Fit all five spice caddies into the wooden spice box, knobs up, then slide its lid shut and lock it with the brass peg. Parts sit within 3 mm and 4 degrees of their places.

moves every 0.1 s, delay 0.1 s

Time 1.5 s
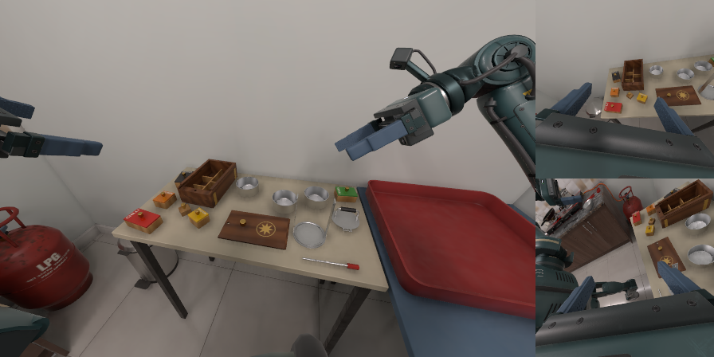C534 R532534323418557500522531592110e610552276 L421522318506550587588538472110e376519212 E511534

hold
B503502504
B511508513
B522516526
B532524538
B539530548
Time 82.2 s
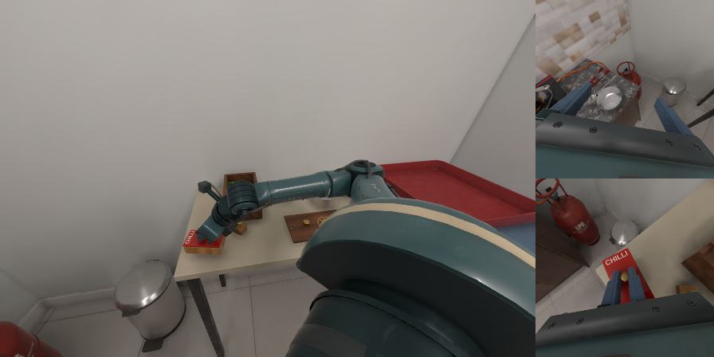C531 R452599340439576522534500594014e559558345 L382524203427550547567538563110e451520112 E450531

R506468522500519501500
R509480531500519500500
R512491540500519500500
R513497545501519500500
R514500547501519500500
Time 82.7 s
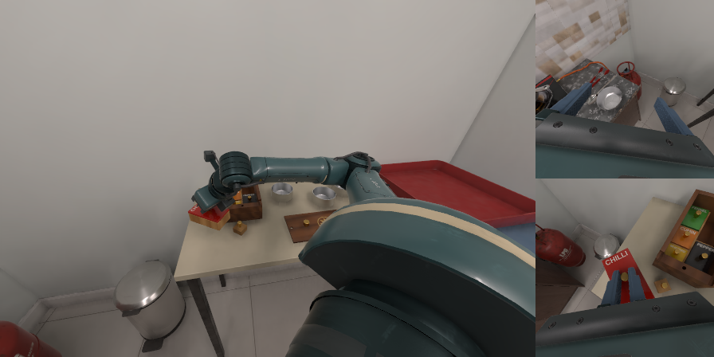C531 R456584353450576541564500577014e556554346 L382524203427550547567538563110e451520112 E450531

R514500547500519500500
R514499547500519500500
R514499546500519500500
R514499545501519500500
R515500545501519500500
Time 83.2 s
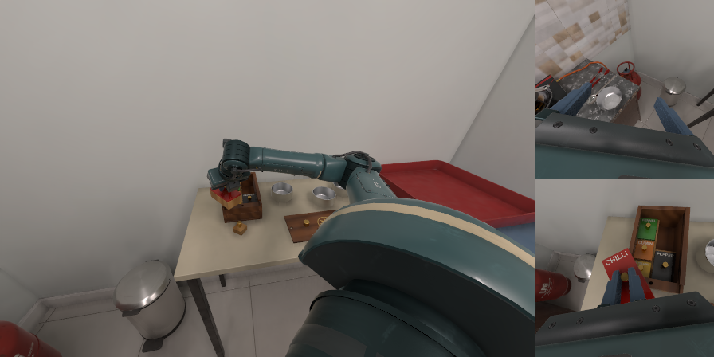C531 R463584379468576556587501549014e555554346 L382524203427550547567538563110e451520112 E450531

R515500545500519500500e490499503
R515499546500519500500
R514499545501518500500
R515499544501518500500
R515499543500518500500
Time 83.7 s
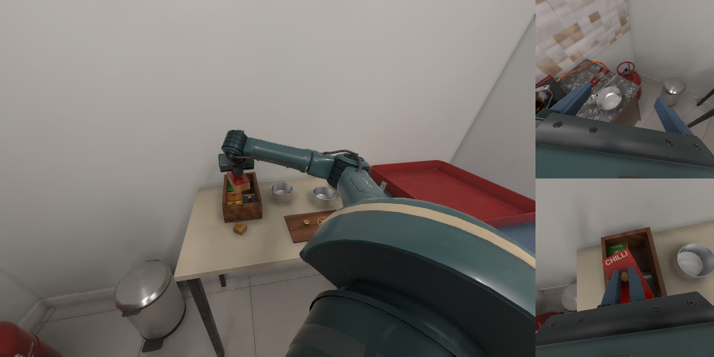C531 R471584403489576564599500517014e549555348 L382524203427550547567538563110e451520112 E450531

R513501539500517500500
R508507528501512500500
R505512516501507500500
R502511507
R500507502
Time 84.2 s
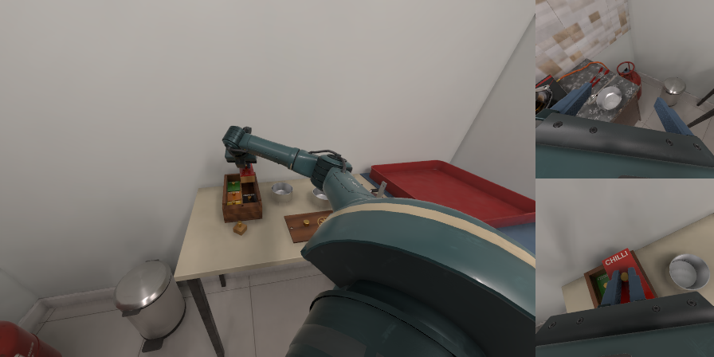C531 R477587420506576565600500491014e540556349 L382524203427550547567538563110e451520112 E450531

R500503499500500500500
R500501499
hold
hold
R499499499
R498501499
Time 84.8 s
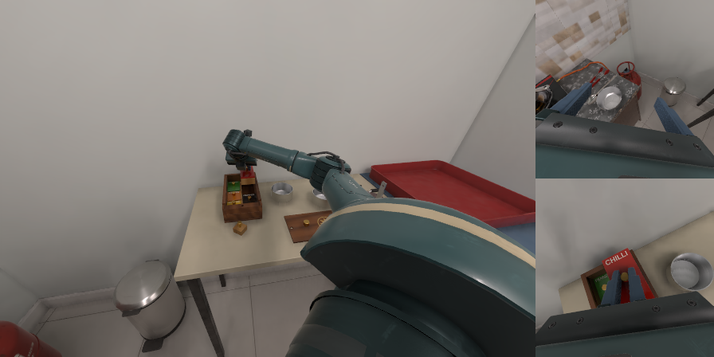C531 R477589421506576565600500490014e539557349 L382524203427550547567538563110e451520112 E450531

R499509499
R500518500500501500500
R501522501
R501521501
R501514500
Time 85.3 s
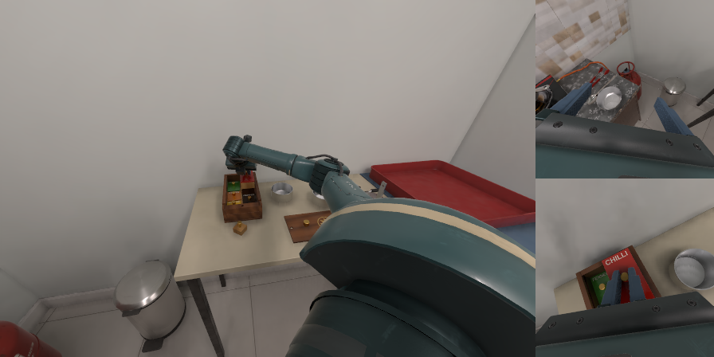C531 R477596421506576564599500490014e539559349 L382524203427550547567538563110e451520112 E450531

R500508500
hold
R500501500
hold
hold
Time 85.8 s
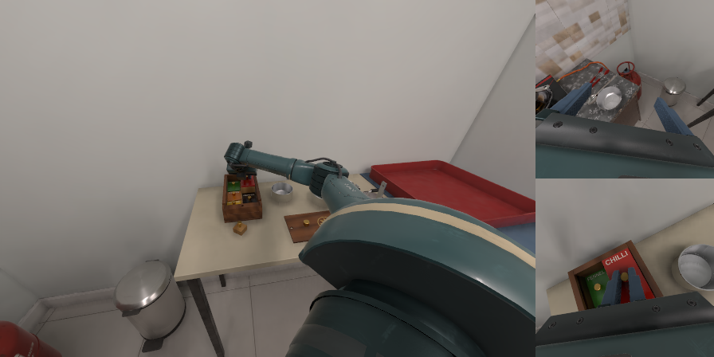C531 R477600421506576564599500490014e539561349 L382524203427550547567538563110e451520112 E450531

hold
R500501500
R500503500
R500504500
R500503499
R500503499
R500504500
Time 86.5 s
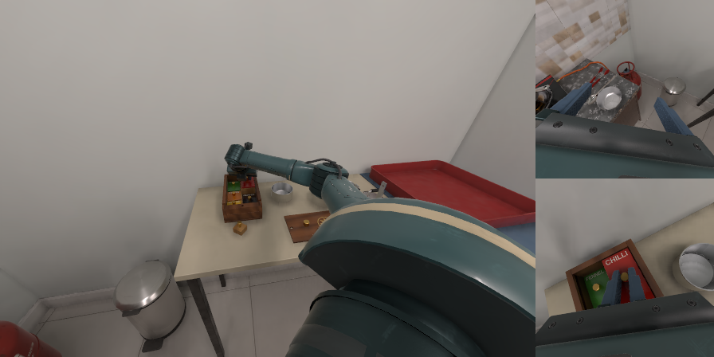C531 R477602421506576564599500490014e539561348 L382524203427550547567538563110e451520112 E450531

R500505500
R500505500
R500504500
R500504500
R500505500
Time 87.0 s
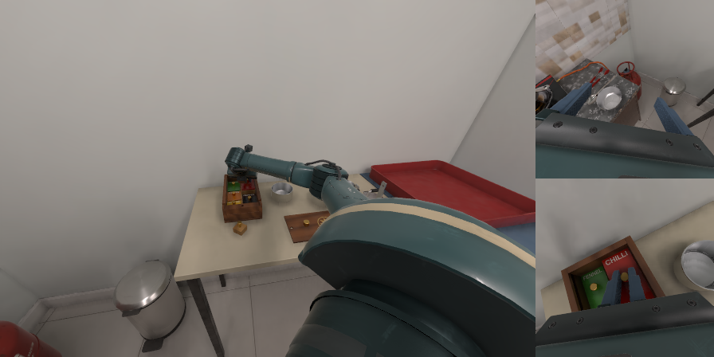C531 R477604421506576564599500490014e539562348 L382524203427550547567538563110e451520112 E450531

R500505500
R500505500
R500505499
R500505499
R500505500
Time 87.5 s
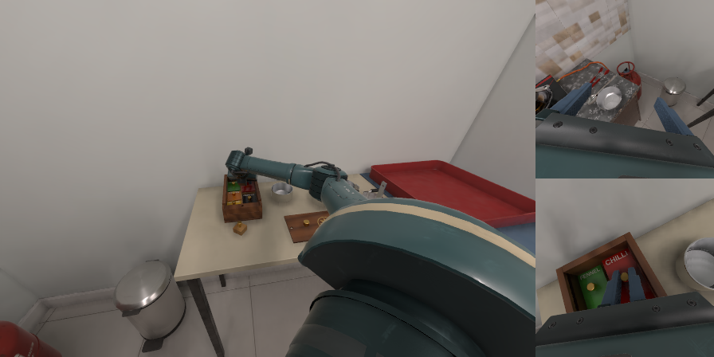C531 R477607421506576564599500490014e539563348 L382524203427550547567538563110e451520112 E450531

R500504500
R500504500
hold
hold
R500501500500500500510
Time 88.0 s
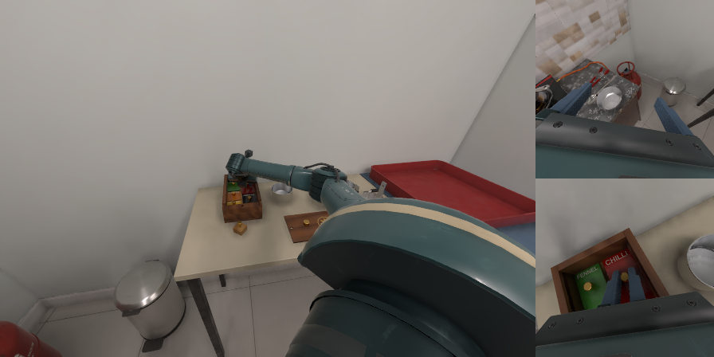C531 R477609421506576564599500490014e539564348 L382524203427550547567538563110e451520112 E450531

R500501500500500500506
hold
hold
hold
hold
R500490500
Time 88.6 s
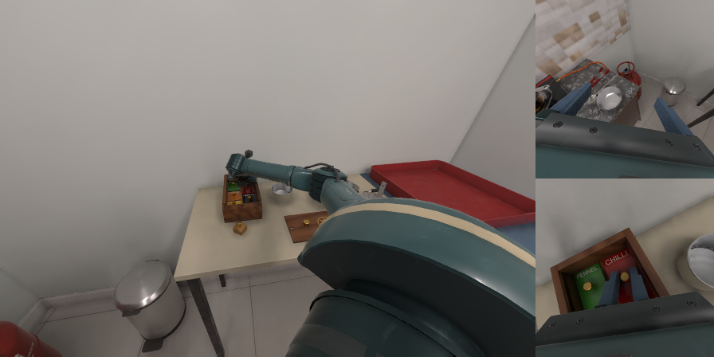C531 R477609421506576564599500490020e539564348 L382524203427550547567538563110e451520112 E450531

R500478500500499500500
R499467500499496500500
R502463497498494500540
R514467487498493500540
R528477476498493500540
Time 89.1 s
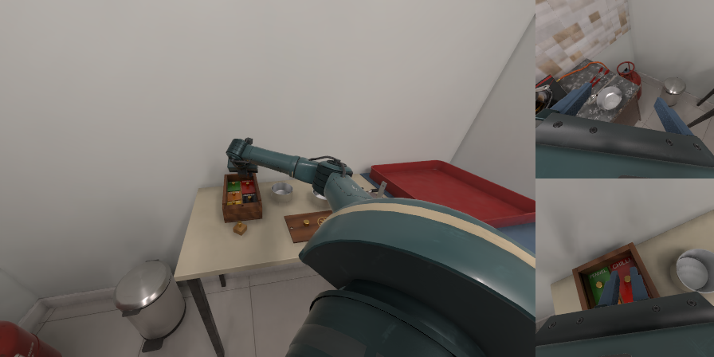C531 R478595420502577564600500496024e541560349 L382524203427550547567538563110e451520112 E450531

R537489468499494500537
R541498464499495500500
R542502463499496500500
R544503462498496500500
R543503462498496500500
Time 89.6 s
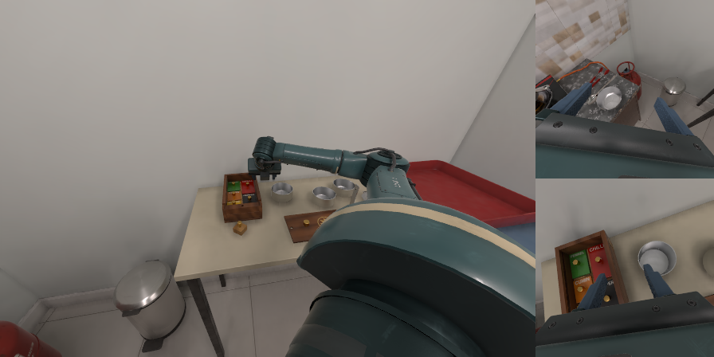C531 R498591402496578562600500506066e568551342 L382524203427550547567538563110e451520112 E450531

R544503462498496500500
R543503462498496500500e541465462
R544503462498496499500e537464457
R543503463499497500500e531466454
R541506464499497500500e525468453
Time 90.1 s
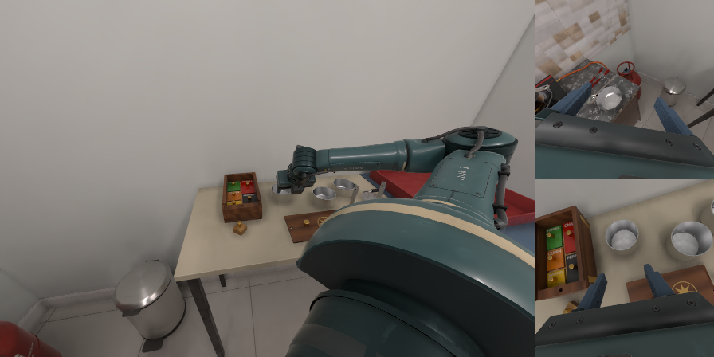C531 R521593382492580560599500514066e591532323 L382523203427550547567538563110e451520112 E450531

R534517470499497500500e517478463
R525529478498497499500
R513531489
R505527496
R500518499
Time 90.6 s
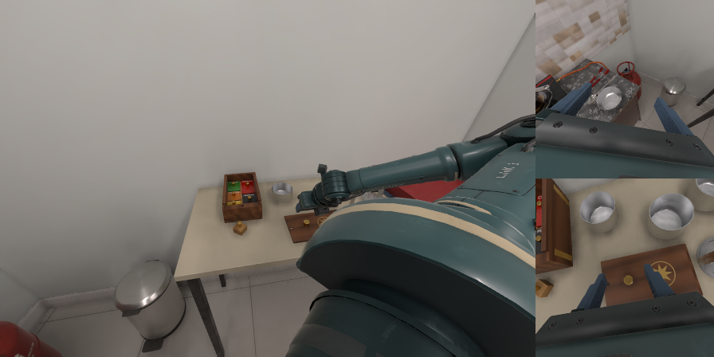C531 R534604370489581558598500518066e599523308 L382524203427550547567538563110e451520112 E450531

R500509500
R500504501
hold
R500500500
hold
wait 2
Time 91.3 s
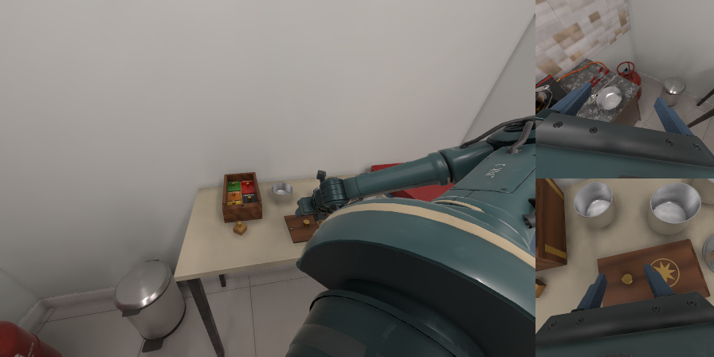C531 R534608370490581558598500518066e598525310 L382524203427550547567538563110e451520112 E450531

R500510500500500501475
R500519499500500501469
R499522499
R499520500
R500516500
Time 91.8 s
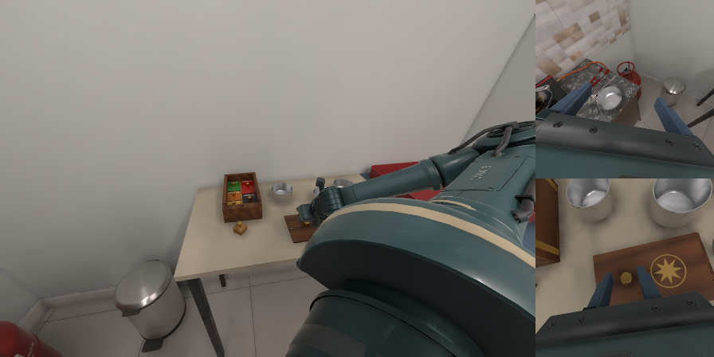C531 R534615370489581558598501518038e597527313 L382524203427550547567538563110e451520112 E450531

R501511500
R500506499
hold
R500500500
R501500500500500500465
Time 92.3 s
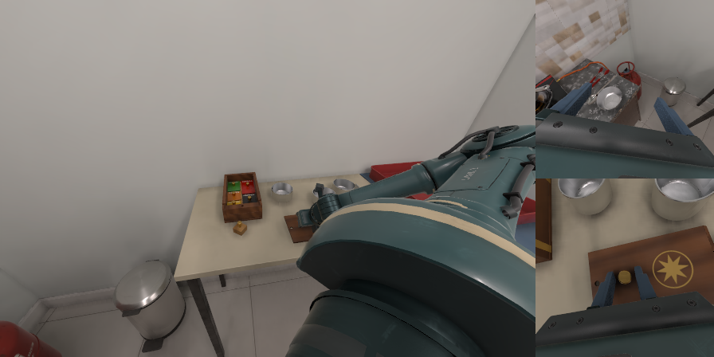C531 R534619370489581558598501518035e596530315 L382524203427550547567538563110e451520112 E450531

hold
R500500500
hold
hold
hold
R500491500
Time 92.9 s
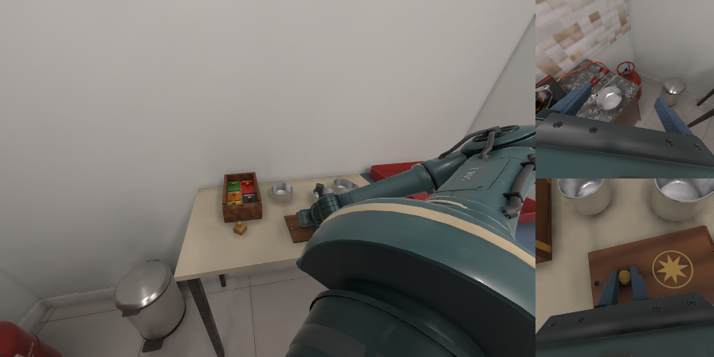C531 R534619370489581558598501518021e596529315 L382524203427550547567538563110e451520112 E450531

R500480500500498500500
R499468500500492499500
R497460499500486499500
R495457497500483500500
R492461495500481500500
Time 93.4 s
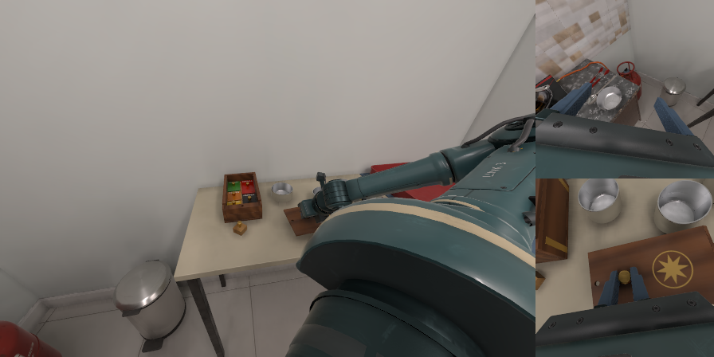C531 R533607370483581556596500528021e598522308 L382524203427550547567538563110e451520112 E450531

R486471492501481500500
R480482489501481500500
R476492485500481500500
R474498483500480500500
R473500483500480500500e488489510
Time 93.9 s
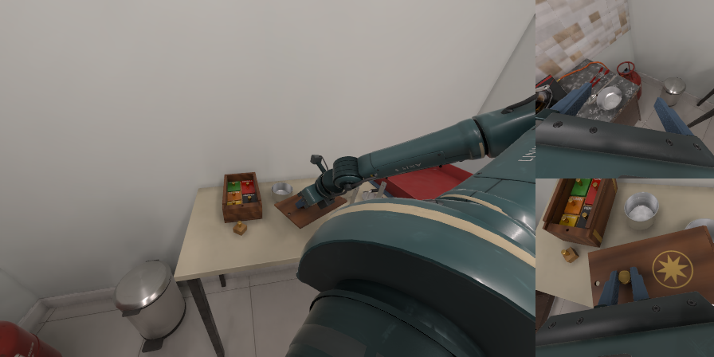C531 R525594365465581547581500559021e595508302 L382524203427550547567538563110e451520112 E450531

R472500483500481500500e487488512
R472500482500481500500
R473500482500481500500
R474500482500481500500
R474500481500481500500
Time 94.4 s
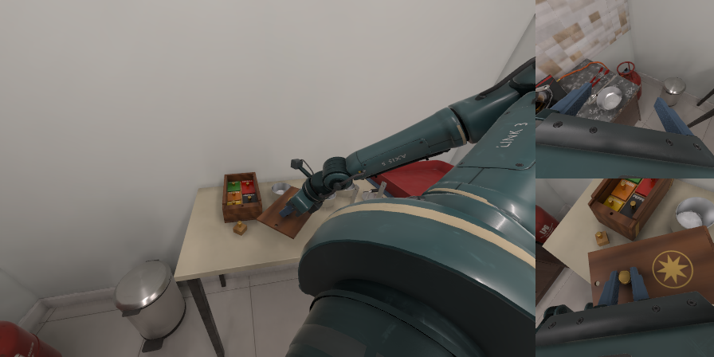C531 R511594355450581532555500584021e589503308 L382524203427550547567538563110e451520112 E450531

R474499481500481500500
R474499481500480500500
R474500482500480500500
R474500482500481500500
R474500482501481501500
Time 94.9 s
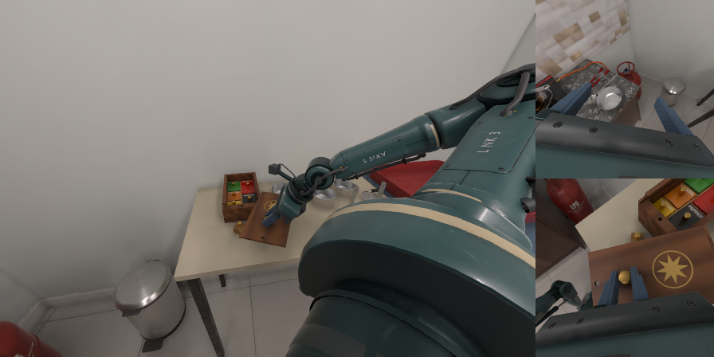C531 R497594345442581513522501598021e588511316 L382524203427550547567538563110e451520112 E450531

R475500482501481501500
R476503483500482500500
R479508484500483500500
R485515489500489500500
R493518494500495500500
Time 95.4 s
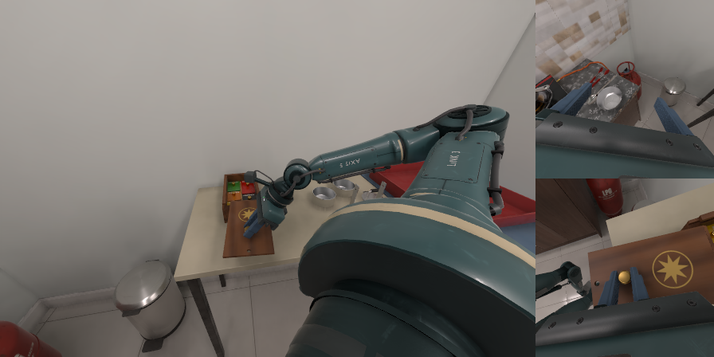C531 R484596336441581493488500599021e586525327 L382524203427550547567538563110e451520112 E450531

R498514498
R500509500
hold
hold
hold
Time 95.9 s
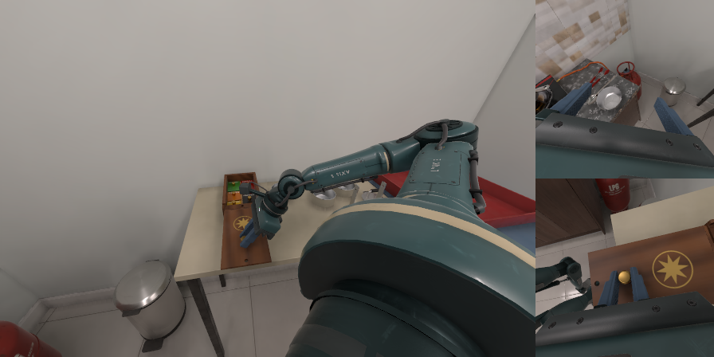C531 R482602335442581490484500599021e583531330 L382524203427550547567538563110e451520112 E450531

R500499501
R500500504
R500500506
R500500505501499500500
R499500505
R499500505
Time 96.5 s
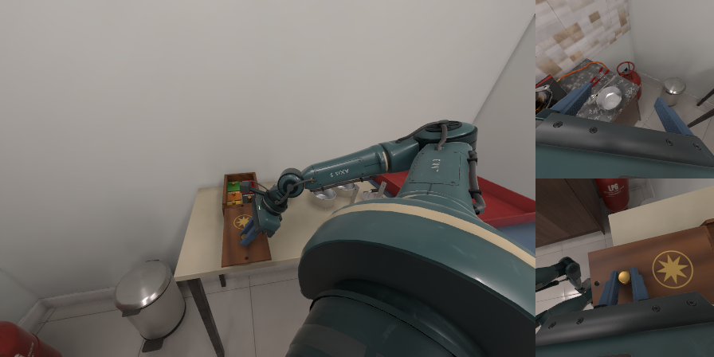C531 R482602337442581490483500599021e583531330 L382524203427550547567538563110e451520112 E450531

R499500505
R499500505
R499500506
R499501506
R499501505
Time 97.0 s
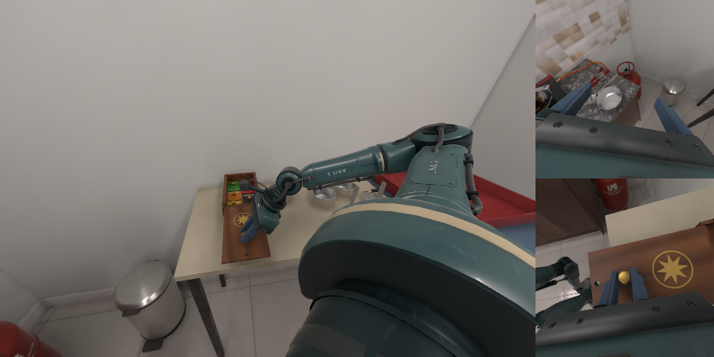C531 R481602339442581490483500599021e583533331 L382524203427550547567538563110e451520112 E450531

R499500505
R500500505
R499500505
R499499505
R499499506
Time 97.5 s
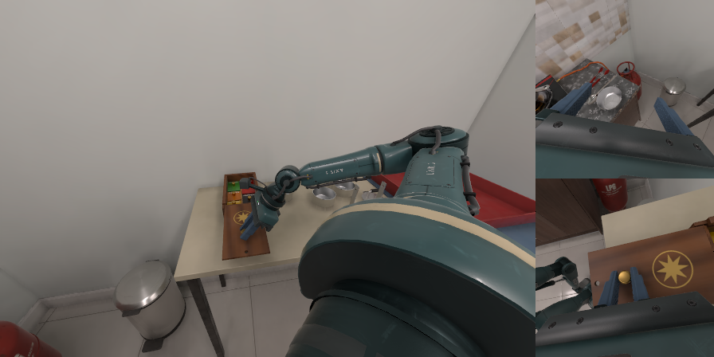C531 R481603342442581491483499599021e582534332 L382524203427550547567538563110e451520112 E450531

R499499506
R499499505
R500499503
R500500502
hold
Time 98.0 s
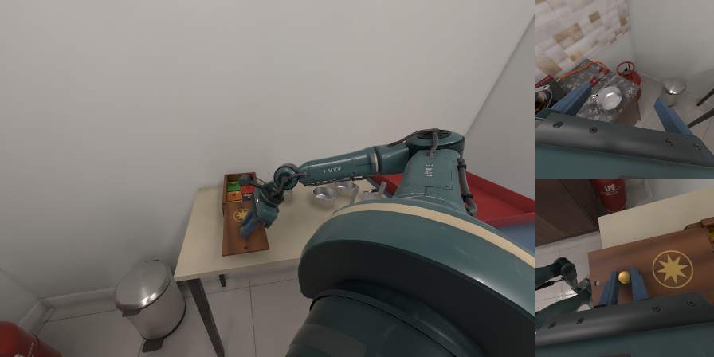C531 R480603345442581490483500599021e582536332 L382524203427550547567538563110e451520112 E450531

hold
hold
R499499509
R497499519
R495499529
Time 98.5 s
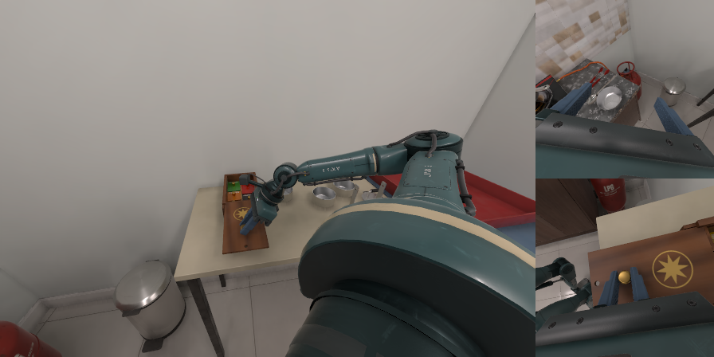C531 R480603348442581490483500599021e582537333 L382524203427550547567538563110e451520112 E450531

R493500536
R493499539
R493500539500501500510
R494500538500501500507
R493500539
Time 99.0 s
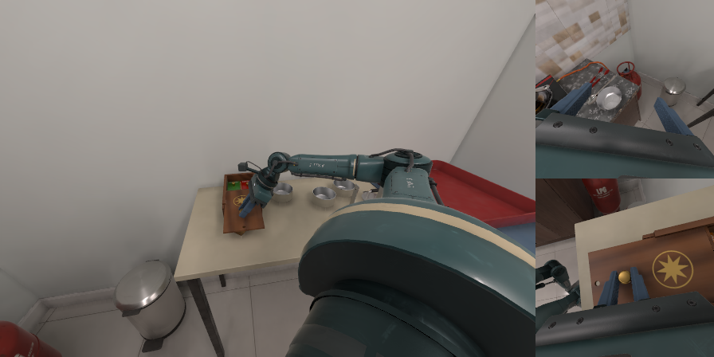C531 R476603367442581490484500599026e576549337 L382524203427550547567538563110e451520112 E450531

R494500539
R493500539
R494500537
R494500533
R496500525
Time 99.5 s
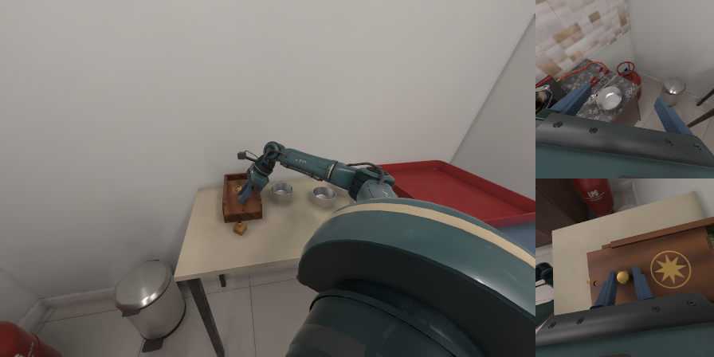C531 R473602387442581490484500599028e563561342 L382524203427550547567538563110e451520112 E450531

R497500516
R498500510
R499500506
hold
R500500501500500500508
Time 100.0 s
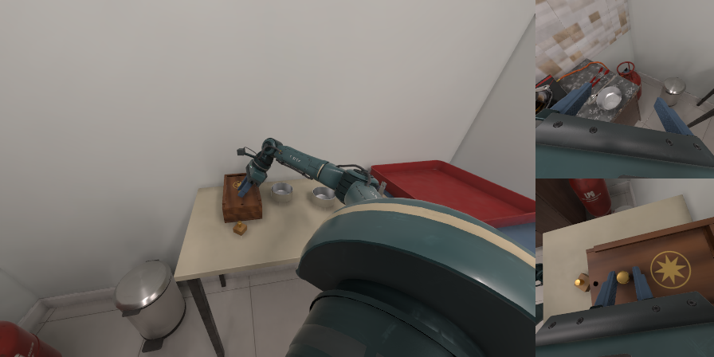C531 R472602393442581490484500599028e556564344 L382524203427550547567538563110e451520112 E450531

hold
hold
hold
hold
hold
R501491500
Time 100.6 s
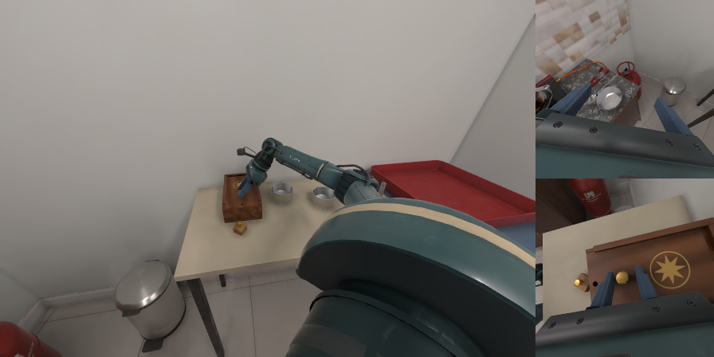C531 R472602393442581490484500599036e556564344 L382524203427550547567538563110e451520112 E450531

R501482501500501500500
R500481501500506501500
R499485501500511501500
R499488500500516501500
R500488499501518501526
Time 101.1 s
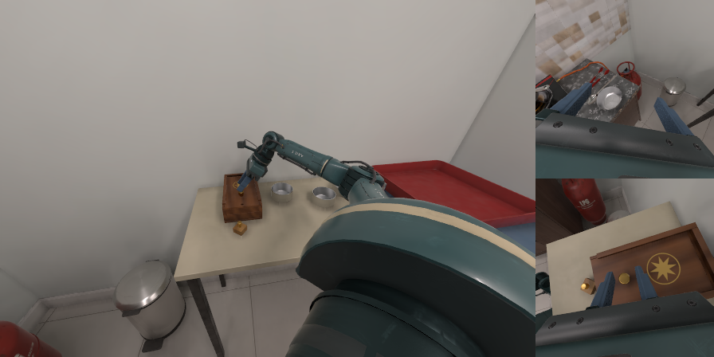C531 R472595394440580497495500600036e558561344 L382524203427550547567538563110e451520112 E450531

R501491492501519501500
R500495485500518502500
R500499478500518502500
R501501473500519501500
R501502470500519501500
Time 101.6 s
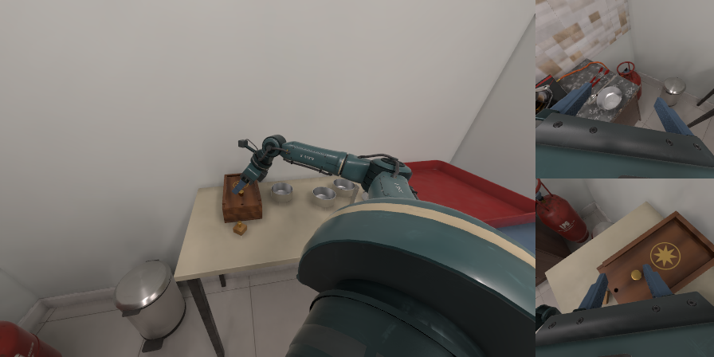C531 R472592387441579519529499596062e569555340 L382524203427550547567538563110e451520112 E450531

R501502470500518502500
R502503470500518502500
R502504471500519501500
R502510473500518501500
R502517476500516502500
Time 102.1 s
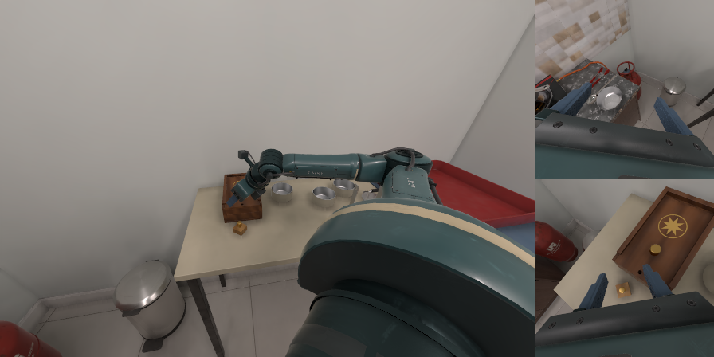C531 R473593371449577538559499581062e576548337 L382524203427550547567538563110e451520112 E450531

R501520485500510501500
R500519493500504500500
R500515498500501500500
R500509500
hold
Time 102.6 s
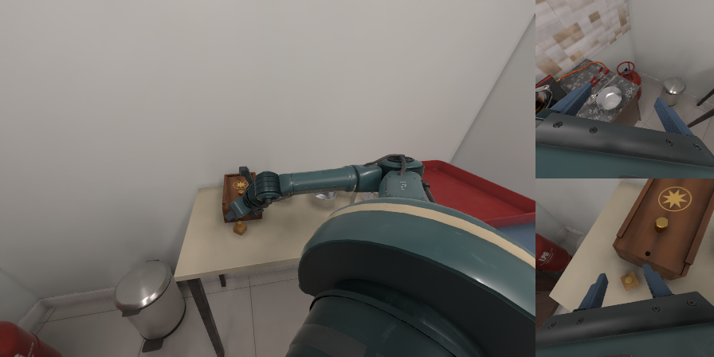C531 R473602365453576544568500573062e574552338 L382524203427550547567538563110e451520112 E450531

R500501500
hold
hold
R501510501500500500474
R501519501500500500469
R500522500
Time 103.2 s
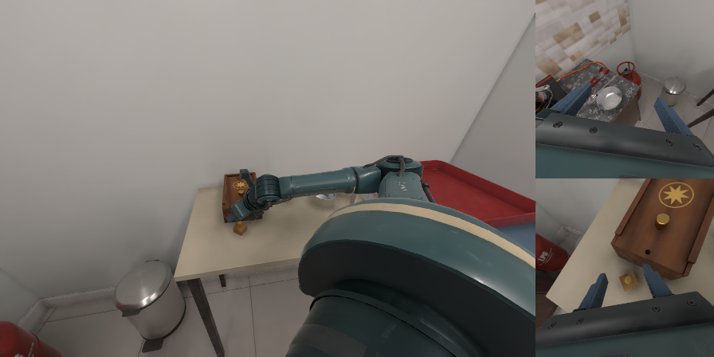C531 R474606365453576544568500573058e574553338 L382524203427550547567538563110e451520112 E450531

R500519500
R501516500
R500511500
R500506500
hold
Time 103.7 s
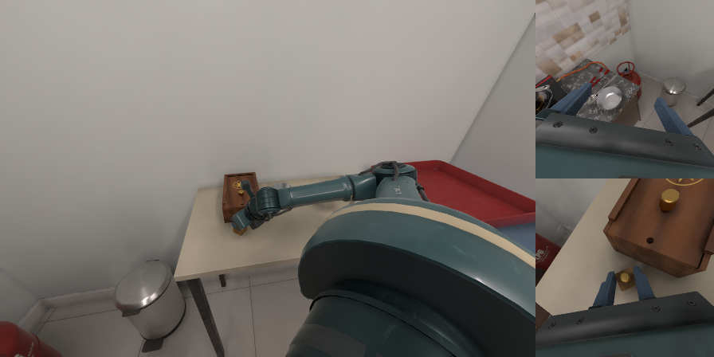C531 R473614365452576544568500573031e573556338 L382524203427550547567538563110e451520112 E450531

hold
R500499500500500500469
hold
hold
hold
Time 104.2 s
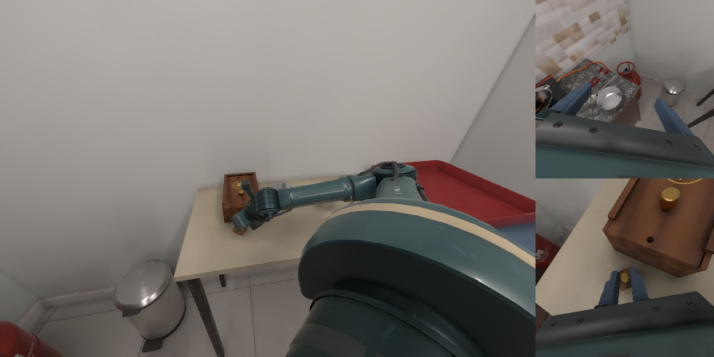C531 R474614365452576544568500573016e573556338 L382524203427550547567538563110e451520112 E450531

hold
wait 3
R500493500
R500485500500501500500
R500478500
R500473500500502500500
